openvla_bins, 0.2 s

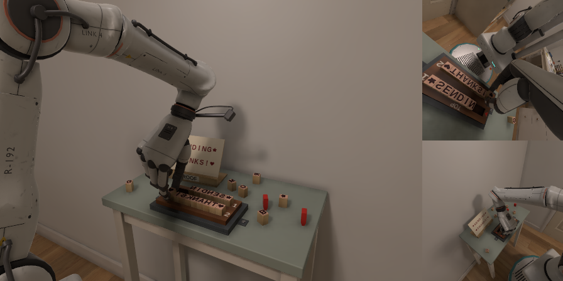R -108 130 723, -8 84 54, -51 43 -75, 7, tips 21 45 177, 23 83 179, 9 64 90, -15 61 80, -31 60 72. Base. Camera 1238, -3 -94 -33

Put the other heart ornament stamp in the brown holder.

129 130 130 117 126 134 0 128 128 128 128 128 128 128 128 128 128 128 128 128 128 128 128 128 128
